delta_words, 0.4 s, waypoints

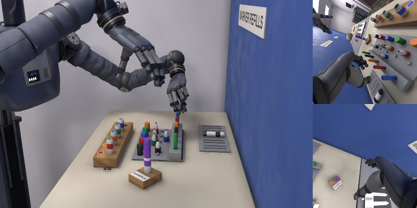R -44 193 821, 0 100 0, 92 0 -39, 96, tips 15 -12 123, 21 106 124, 4 106 125, -13 107 122, -28 104 102. L 95 397 1173, 39 87 -30, 42 12 90, 29, tips 15 -25 124, 24 -69 126, 6 -69 125, -10 -40 66, -21 -39 60. Base. Camera 517, 0 31 95, 100 1 0

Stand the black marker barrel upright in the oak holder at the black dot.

R right 0 L right 126 down 56 away 2 tipaway 12 ccw 17 tipleft 19 open 1t500501500i500500500m500500500r500500500l500499500 B500500500
